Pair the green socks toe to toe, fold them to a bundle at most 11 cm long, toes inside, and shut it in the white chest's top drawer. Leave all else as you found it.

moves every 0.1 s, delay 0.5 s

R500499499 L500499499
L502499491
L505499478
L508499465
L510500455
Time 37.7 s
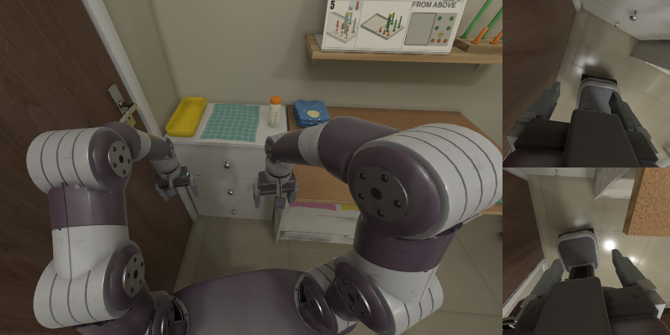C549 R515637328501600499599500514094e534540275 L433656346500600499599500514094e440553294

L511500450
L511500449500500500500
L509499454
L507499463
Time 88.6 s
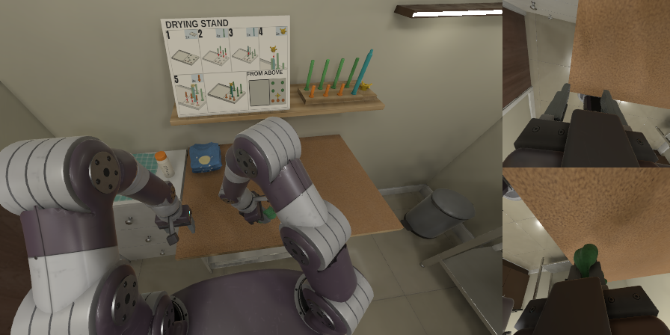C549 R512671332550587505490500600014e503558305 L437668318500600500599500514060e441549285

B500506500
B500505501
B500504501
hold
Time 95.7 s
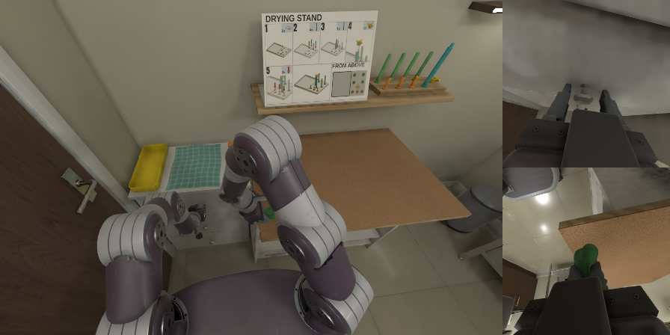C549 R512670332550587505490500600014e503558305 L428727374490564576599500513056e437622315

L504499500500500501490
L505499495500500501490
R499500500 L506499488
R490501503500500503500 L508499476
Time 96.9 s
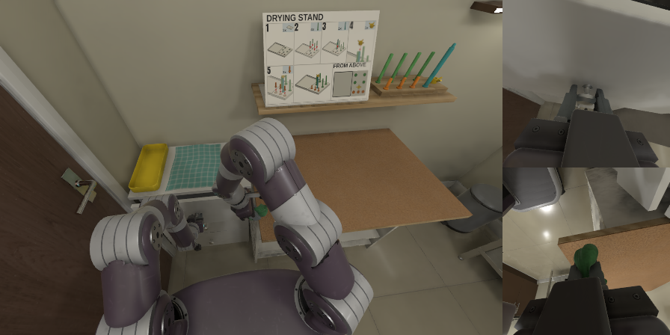C549 R502672336542591504491500600014e502560305 L430727358490564577599500512034e437620311

R453508520499500513500 L511501461
R455507519499500512500 L510502469
R459506517500500512500 L509502475
R468504513500500510500 L508502484
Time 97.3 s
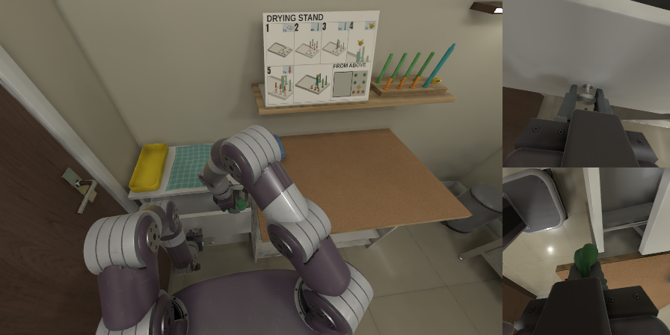C549 R481676345526597502491501600014e498566309 L432727339490563577599500512034e437621306

R477503510500500508500
R488501506
L507502495
hold
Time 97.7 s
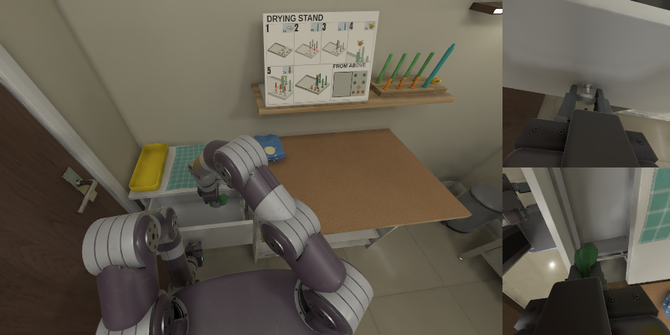C549 R461680353509600500491501600014e493575314 L434727326490563577599500512034e437624303

hold
hold
hold
R503498500
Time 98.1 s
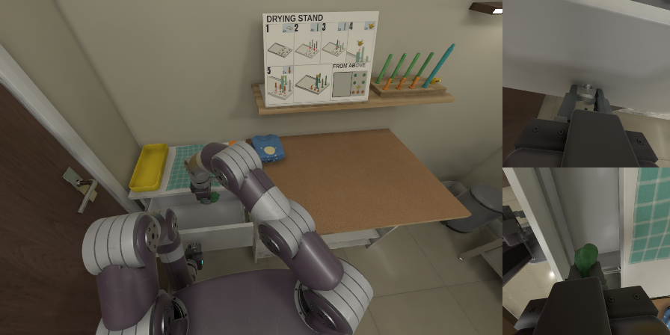C549 R453681357500600500491500600014e490581316 L434727324490563577599501512034e436625302

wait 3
R502510499
R502521499
R501531499
R501536500
R502542499
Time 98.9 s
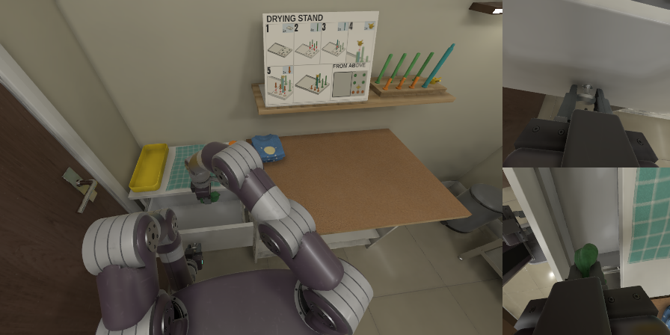C549 R453681358500600500491500600014e491581316 L434727324490563577599501512034e436625302

R502546499
R502547499
R502547499
R501548500
